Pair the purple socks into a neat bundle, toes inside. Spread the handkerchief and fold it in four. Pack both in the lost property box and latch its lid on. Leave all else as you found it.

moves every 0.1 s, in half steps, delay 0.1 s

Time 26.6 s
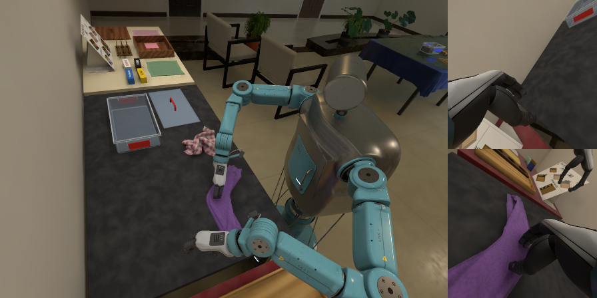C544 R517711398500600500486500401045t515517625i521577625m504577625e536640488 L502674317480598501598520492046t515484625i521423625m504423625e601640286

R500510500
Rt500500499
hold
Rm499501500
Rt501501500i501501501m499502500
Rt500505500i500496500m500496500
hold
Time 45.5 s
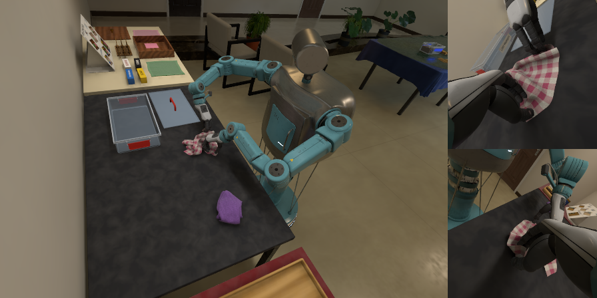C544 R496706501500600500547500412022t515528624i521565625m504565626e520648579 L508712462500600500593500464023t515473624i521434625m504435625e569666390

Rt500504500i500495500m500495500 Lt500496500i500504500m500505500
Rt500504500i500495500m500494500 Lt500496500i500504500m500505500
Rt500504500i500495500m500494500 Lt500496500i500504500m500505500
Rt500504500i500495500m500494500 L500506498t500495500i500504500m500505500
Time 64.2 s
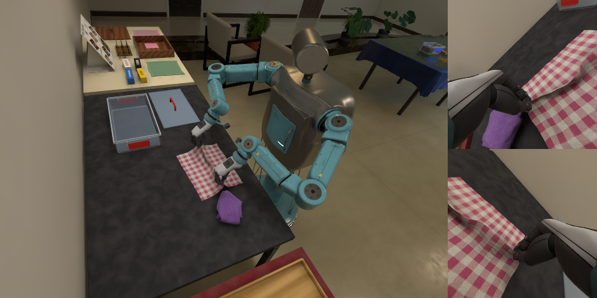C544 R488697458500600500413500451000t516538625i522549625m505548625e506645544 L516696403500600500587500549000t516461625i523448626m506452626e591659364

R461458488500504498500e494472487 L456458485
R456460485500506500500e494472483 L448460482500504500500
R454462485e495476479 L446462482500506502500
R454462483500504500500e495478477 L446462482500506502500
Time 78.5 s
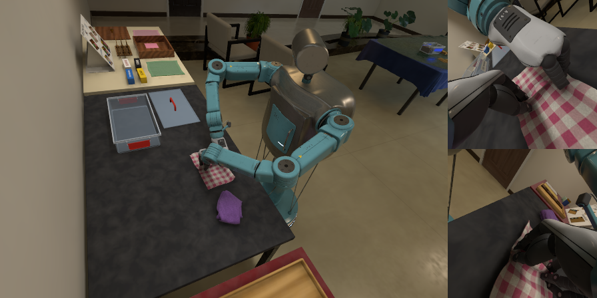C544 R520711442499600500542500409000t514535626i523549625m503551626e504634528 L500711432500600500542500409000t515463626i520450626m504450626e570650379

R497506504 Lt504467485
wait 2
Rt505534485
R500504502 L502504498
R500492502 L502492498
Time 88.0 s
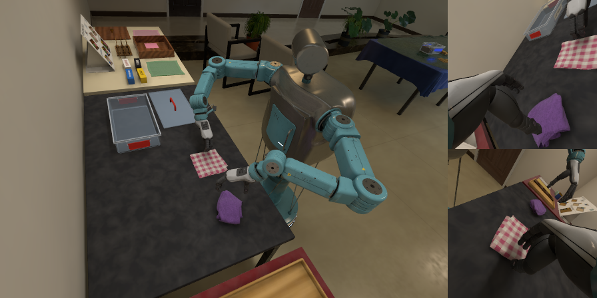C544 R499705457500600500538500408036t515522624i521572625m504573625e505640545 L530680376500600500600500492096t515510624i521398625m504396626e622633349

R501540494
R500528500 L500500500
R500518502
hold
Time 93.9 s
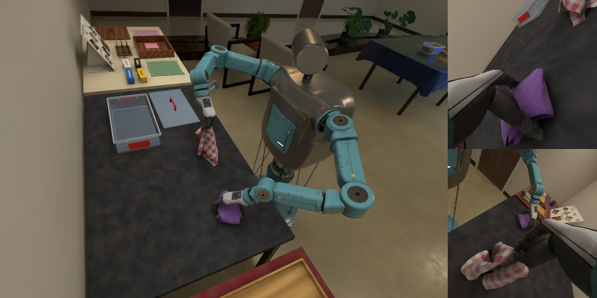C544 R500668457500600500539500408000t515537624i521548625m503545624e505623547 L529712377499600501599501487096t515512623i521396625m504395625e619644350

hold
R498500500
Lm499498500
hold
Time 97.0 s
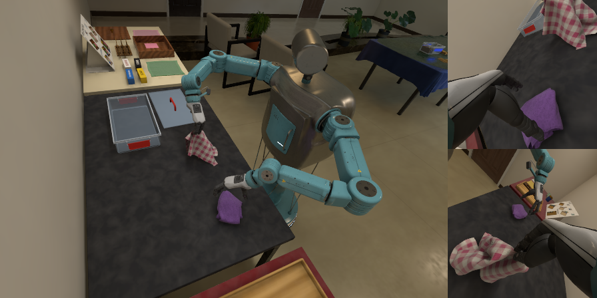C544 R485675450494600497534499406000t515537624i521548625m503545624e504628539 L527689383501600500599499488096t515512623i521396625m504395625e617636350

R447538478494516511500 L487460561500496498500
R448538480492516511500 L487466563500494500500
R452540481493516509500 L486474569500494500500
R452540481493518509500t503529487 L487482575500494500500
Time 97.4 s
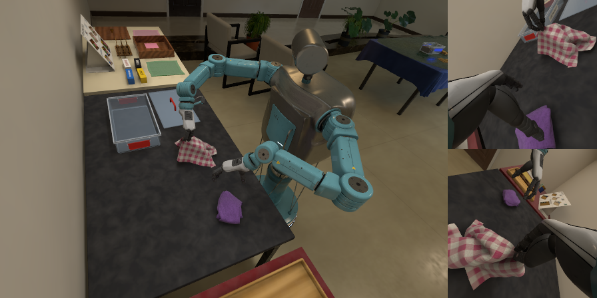C544 R473684445485599493521496402000t515537624i521548625m503545624e504632535 L524681398501600500600499492096t515512623i521396625m504395625e608634351

R454544481492518511500 L488488579500494500500e438492521
R458544482492516511500 L490494581500492500500e433492527
R460544482493516509500 L490498581500492500500e431496530
R460544482493516509500 L488502579502492500500e432502534
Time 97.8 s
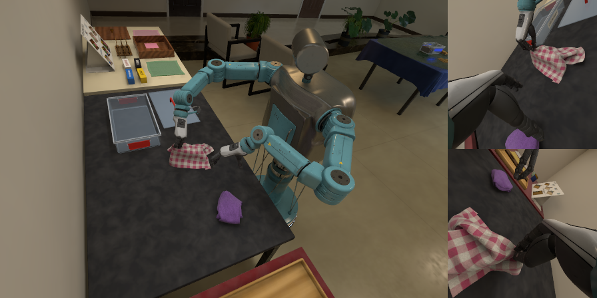C544 R465693441479597491511493401000t515537624i521548625m503544624e504637531 L522680413501600499600499497096t515512623i521396625m504395625e594633357

R462540484493516509500 L487504573502492500500
R470536487493514507500 L490506567500494500500
R473534490493512505500 L491510559500494500500
R477530491493510505500 L490512551500494500500
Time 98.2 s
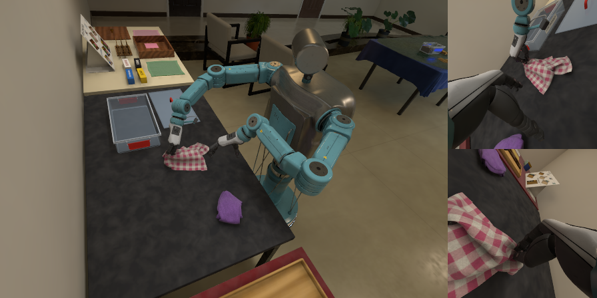C544 R457701438473596488501488401000t515537624i521548625m503544623e505643527 L520681428501600500600499503096t515512623i521396625m504395625e581634365

R481526491495510505500 L492512541500496500500
R485518494497508504500t503529487 L493510531500498500500
R492510497498504502500 L495506518500498500500
hold
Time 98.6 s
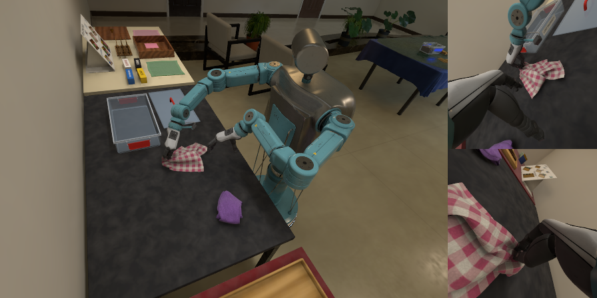C544 R454705437470595487496485401000t515537624i521548625m503544623e506645525 L518683434501600500600499505096t515512623i521396625m504395625e575636370

hold
R500500500
hold
Rt503525489i497483492m502496498 Lt500491501i500505500m500506500
Rt501511495i499498497m501506500 L500500502500498500500t500485501i500510500m500511500
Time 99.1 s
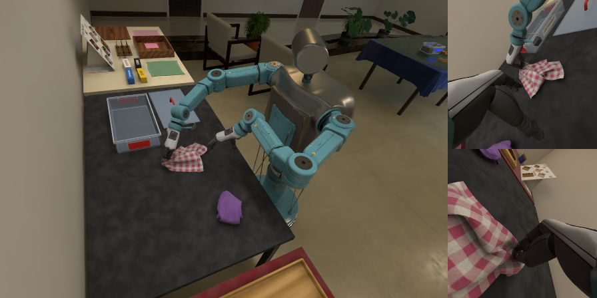C544 R454705437470595487496485401000t516537624i522549625m503545624e506646525 L518683434501600500600499505096t515510624i521398625m504396625e575636370

R500498500t500494499i500514500m500515501 L497502504500496500500t500485501i500510500m500512500
Rt499487500i500519501m500518501 L495502505500494500500t500488500i500506499m500512500
R500498500t500483502i499520500m500519501 L495502505500494500500t500488500i500507499m500512500
R500498500t500490501i499511500m500513501 L495502505500494500500t500487500i500510500m500512500
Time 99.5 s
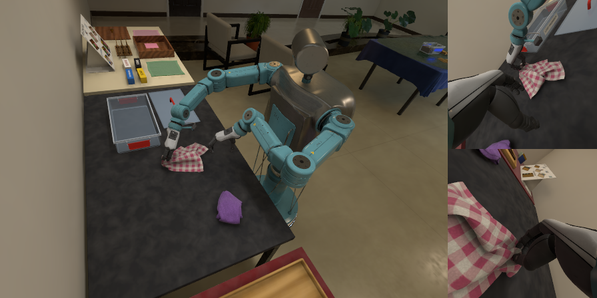C544 R454704437470595487496485401022t515528624i522566626m504563625e506645525 L517683435501600500600499509066t515492624i521410626m504412625e574636371

R500494500i499503500m500506501 L493504507500492500500t500488500i500511500m500512500
R502488500t500501500i500499500m500501500 L493504509500492500500t500490500i500512500m500512500
R506478503t500501500e495476509 L490506511500490500500t500491500i500512500m500512500e483496518
R509466505 L486508516500486502500t500498500i500511500m500505500
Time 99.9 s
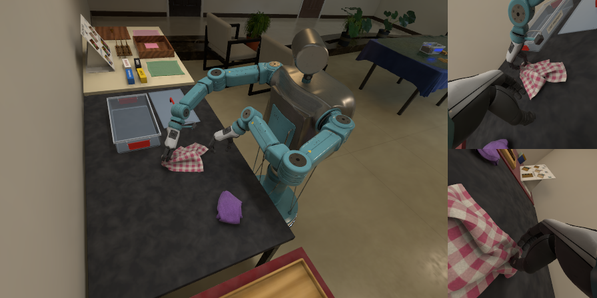C544 R455702437470595487496485401029t515525624i521569625m504569625e505643526 L516684437501600500599498515038t515479625i521425626m504427625e571636374

R509454509500502498500 L481510521500482502500t500498500i500506500m500504500
R510448516501504496500 L478512527500480500500t500498499i500502499
R507450531501508494500 L473516530500478500500t501489498i500506499m500505499
R503458551501516490500 L471520534500474500500t500499500i500501500m500501500
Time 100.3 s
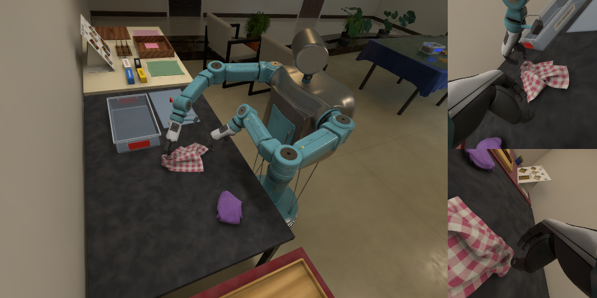C544 R457692441472595488492485401029t515525624i521569625m504569625e504635532 L511687442501600500596499529028t515474624i521432625m504432625e565638382

R498466570502522484500 L468524538500472502500t500494499i500505499m500502499
R493470586503528480500e503464563 L466528539500472502500t499504501i500498501m500498501
R490476596505530479500e508466566 L464530541500472500500
R488476597503530478500e511472564 L464528541500472500500i500497501
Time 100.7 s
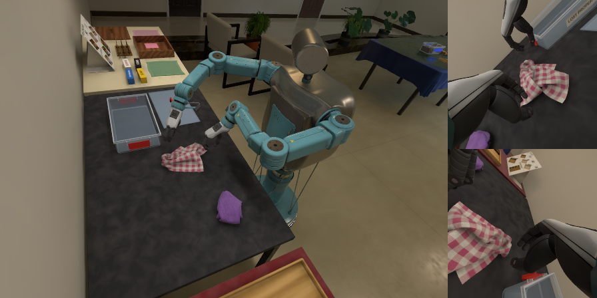C544 R455685461484599496469491405029t515525624i521569625m504569625e505628546 L502693452501600500586499551028t515474624i521432626m504431626e558642397

R488478595503530478500 L466530541500472502500
R489480589505530481500 L466532539500472502500
R493482578505526482500 L471536532500476502500
R495486560502520486500 L478542525500484502500
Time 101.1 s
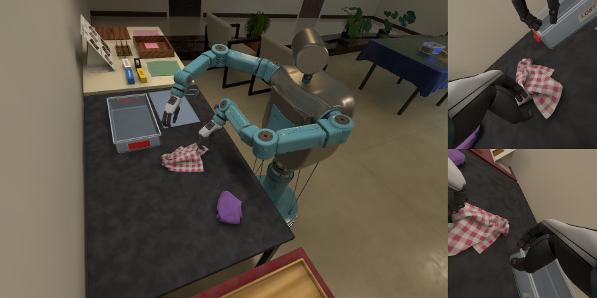C544 R454681478496600499452498412029t515525624i521569625m504569625e508624558 L496699459500600500576499565029t515475624i521431626m504431626e554646412

R494490538501512492500 L486546516500490502500e498516538
R497496518501506496500 L493544507e501518522
L498540502500498500500e506530511
R500500500 L500534500e509534507
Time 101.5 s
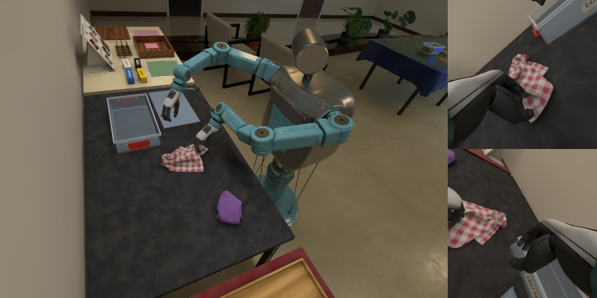C544 R454680483500600500446500416029t515525624i521569625m504569625e509624561 L494709461500600500573500568029t515475624i521431626m504431626e554651418

L500524500
L500516500
L500512500
hold
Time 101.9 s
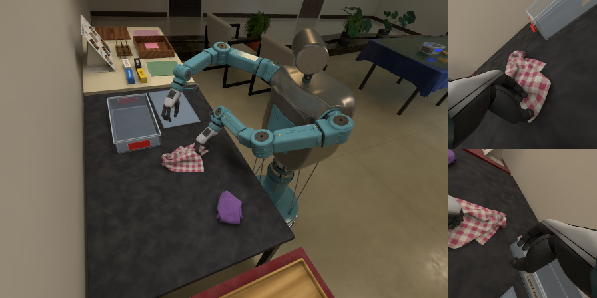C544 R454680483500600500446500416029t515525624i521569625m504569625e509624561 L494712461499600500573501569029t515476624i521432626m504432625e555654419

Li501499500m500499500
Lt501500500
hold
hold
Li500499500
hold
R498500500
Li500499500
Lt502500500
hold
Li500499500
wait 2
Lt501496500i500503500m500504500
L500506500
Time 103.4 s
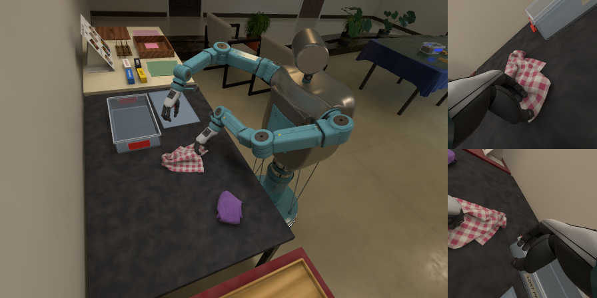C544 R453680483500600500447500416029t515525624i521569625m504569625e509624561 L494712461500600500573500569028t515475624i521432625m504432625e555654419

Lt500496500m500504500
R498500502 Lt500496500i500503500m500504500
Lt500496500i500503500m500504500
Lt500496500i500503500m500504500
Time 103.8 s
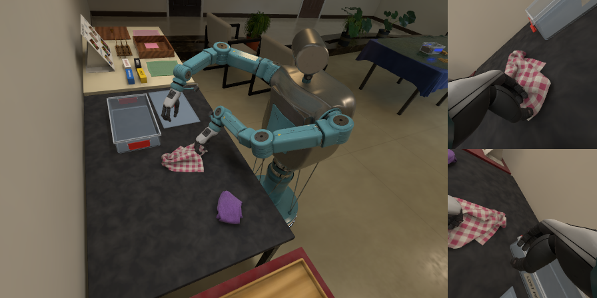C544 R453679483500600500447500416029t515525624i521569625m504569625e509624561 L494712461500600500573500569018t515470624i521436625m504438625e555654419

Lt500496500i500503500m500504500
Lt500496500i500503500m500504500
Lt500496500i500503500m500504500
Lt500496500i500503500m500504500
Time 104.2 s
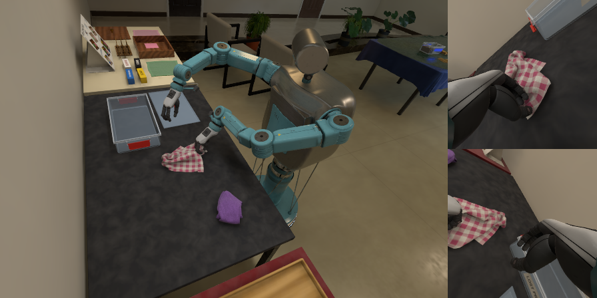C544 R453679483500600500446500416029t515525624i521569625m504569625e509624561 L494712461500600500573500569012t515468624i521439625m504442625e555654419

Lt501495500i500503500m500504500
Lt501495500i500503500m500504500
Lt501495500i500504500m500504500
L500506498t500495500m500504501
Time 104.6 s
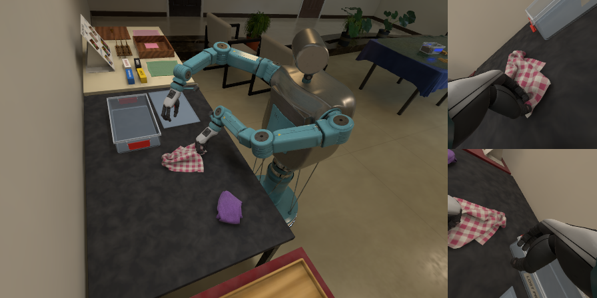C544 R453679483500600500446500416029t515525624i521569625m504569625e509624561 L494712461500600500573500569004t515464625i521443625m504447625e555654419

Lt500494499i500504500m500504500
Lt500494499i500504500m500505500
Lt500494500i500504500
Lt500498500i500505500m500502500
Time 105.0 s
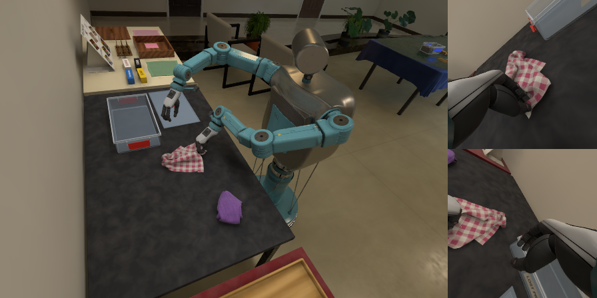C544 R453679483500600500447500416029t515525624i521569625m504569625e509624561 L494712461500600500573500569000t515463625i521446626m504451626e555654419

Li500506499m500500499
L500506498i500507498
Lt501488496i499507497m500504498
Lt502478492i498511495m501507497
L500506498t503470487i498517492m501510495
Lt504470487
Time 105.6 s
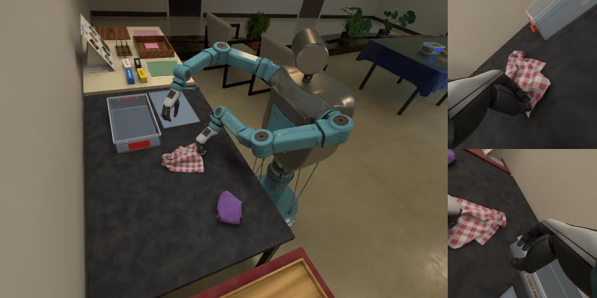C544 R453680483500600500447500416029t515525624i521569625m504569625e509624561 L494712461500600500573500569000t515461625i521449625m504451625e555654419

L500506498
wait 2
R503504494 L503496496
R506506487 L503484492
R511510481 L504470484500504500500
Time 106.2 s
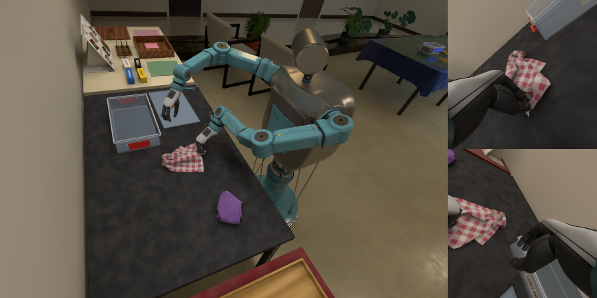C544 R454680482500600500446500416029t515525624i521569625m504569625e508624560 L495711461500600500573500568000t514460625i519448626m503451625e555654418

R513512478 L507466477500508500500
R519516470 L511468469500514500500
R519518466e495494481 L512472459500520500500
R522520463 L514476449500526500500
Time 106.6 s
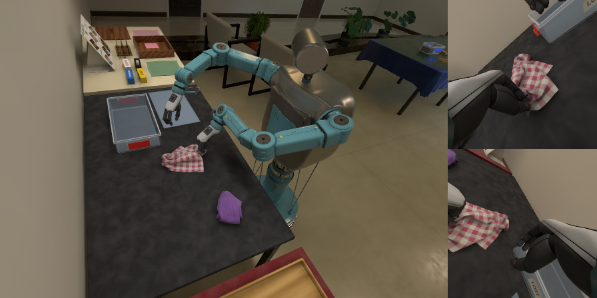C544 R457683476500600500447500416029t515525624i521569625m504569625e507624557 L497704454500600500579500561000t514460625i519448626m503451625e556650407

R524522461500502500500 L516478446500530500500
R526524463 L516482446500530500500
R521522467 L514484447500528500500e527480427
R519518470 L513486455500524498500
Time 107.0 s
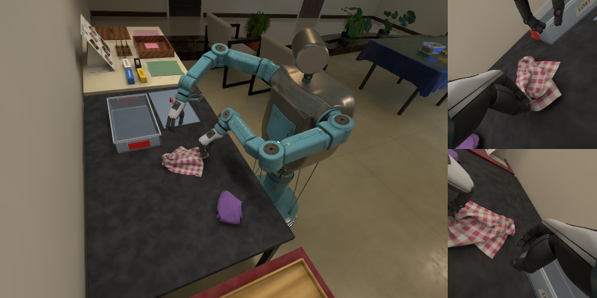C544 R462687469501600500446500416029t515525624i521569625m504569625e506624552 L500700444499600500589501545000t514460625i519449626m503451625e561647391

R514514476 L511488467500518498500
R508508487 L507494483
L501498494
hold
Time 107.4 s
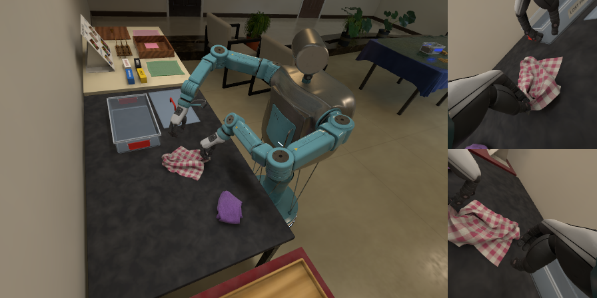C544 R464690465501600500446500416029t515525624i521569625m504569625e506625550 L502698438500600500594500535000t514460625i519449626m503451625e564646385

hold
hold
R503518492502502502500
R507540483 L500500500
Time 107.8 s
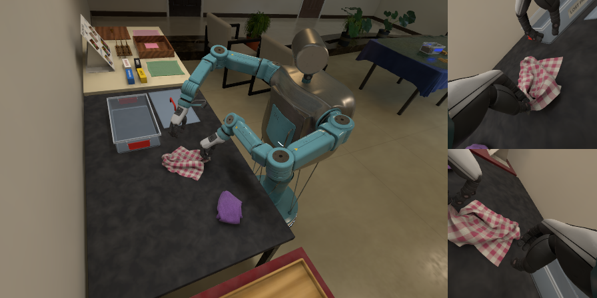C544 R464690465500600500446500416029t515525624i521569625m504569625e505625550 L501698438500600500594500535000t514460625i519449626m503451625e564646385

R509556477 L500500500500502500500
R509562481e496524475
R508562485e496524475 L500500500
R506556489
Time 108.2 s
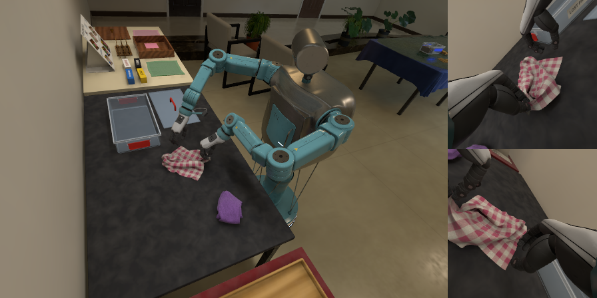C544 R466702461500600501445501416029t515525624i521569625m504569625e504630544 L501698438500600500594500535000t514460625i519449626m503451625e564645385

R501546492
R500534498
R500522500
R500514500
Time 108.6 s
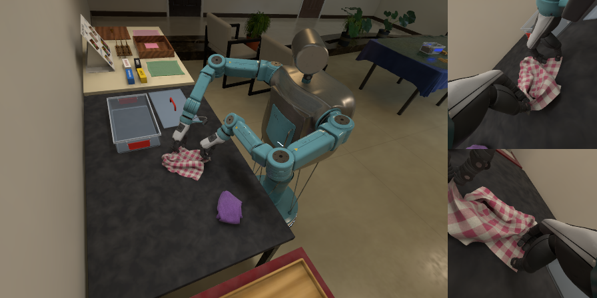C544 R467711460500600501445500416029t515525624i521569625m504569625e504635542 L501698438500600500594500535000t514460625i519449626m503451625e564646385

R500508500
hold
hold
Rt500504500i500496500m500496500
hold
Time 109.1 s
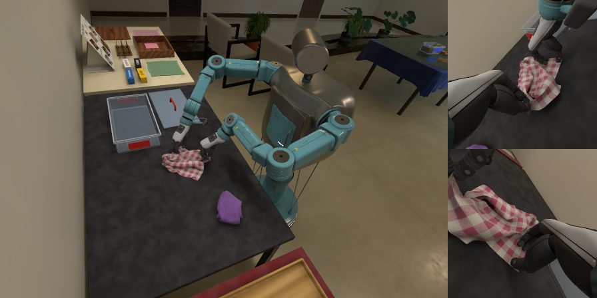C544 R467711459499600500445500416028t515525624i521568625m504568625e504635542 L502698438500600500594500535000t514460625i519449626m503451625e564646385

Rm500496500
Rt500504500i500496500m500496500
Ri500496500m500496500
Rt500504500i500496500m500496500
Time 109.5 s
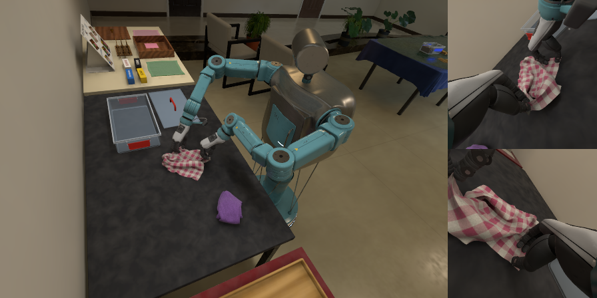C544 R467711459499600500445500416019t515529624i521563625m504562625e504635542 L502698438500600500594500535000t514460625i519449626m503451625e564646385

Rt500504500i500496500m500496500
Rt500504500i500495500m500496500
Rt500504500i500495500m500496500
Rt500504500i500495500m500495500
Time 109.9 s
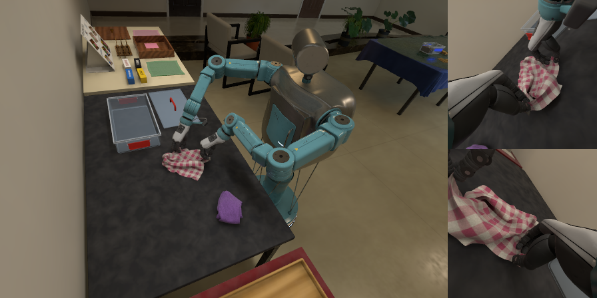C544 R467711459499600500445500416010t515533624i521558625m504558625e504635542 L502698438500600500594500535000t514460625i519449626m503451625e564646385

Rt500504500i500495500m500495500
Rt500504500i500495500m500495500
Rt500505500i500495500m500495500
Rt500505500i500494499m500495500
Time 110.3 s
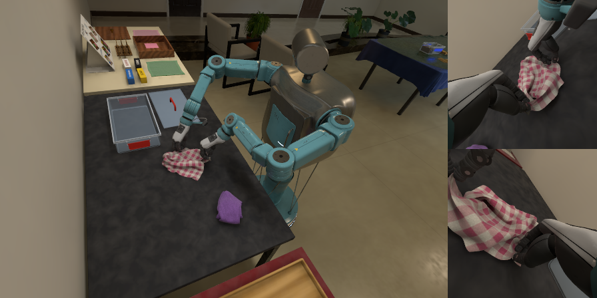C544 R467711459499600500445500416001t515537625i521553626m504552625e504635542 L502698438500600500594500535000t514460625i519449626m503451625e564646385

Rt500505500i500494499m500495500
Rt501505499i500496499m500498499
Rt502516494i499489496m501494497
Rt503526489i498483493m501491495
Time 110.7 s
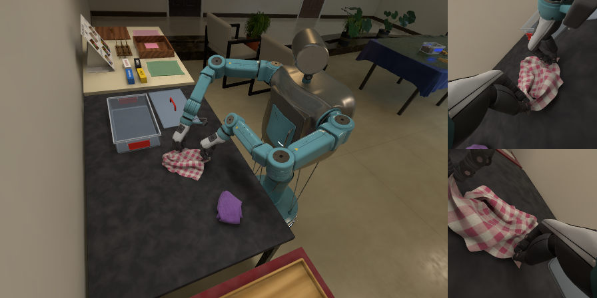C544 R467711459499600500445500416000t515538625i521550625m504550626e504635542 L502698438500600500594500535000t514460625i519449626m503451625e564646385

Rt503529487i497482491m501490495
hold
Rt504527488
hold
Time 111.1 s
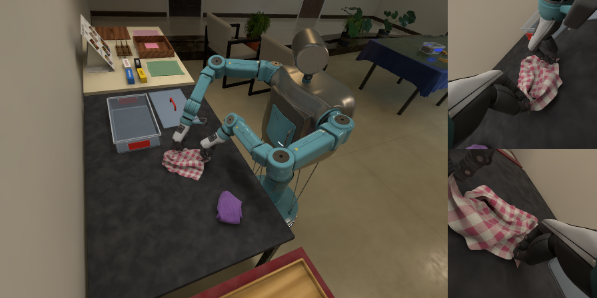C544 R467711459499600500445500416000t514540624i522545624m505550626e504635542 L502698438500600500594500535000t514460625i519449626m503451625e564646385

hold
R500492502500502500500 L497488495
R498476500i497487494 L495476493
R494454497498504502500 L494462489500500502500
R493442495i497486493 L492456487
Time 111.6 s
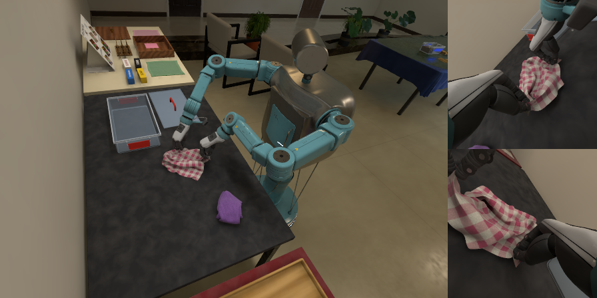C544 R466708459499600500444500417000t514540624i522546624m505550626e504633543 L501694437500600500594500535000t514460625i519449626m503451625e565643384

R489436492500506502500 L485450478498498502500
R485432490498510502500 L476446468497498504500e501464490
R480430487497514504500 L470444459497498504500
R476428484497518504500e502464488 L465442450497498506500
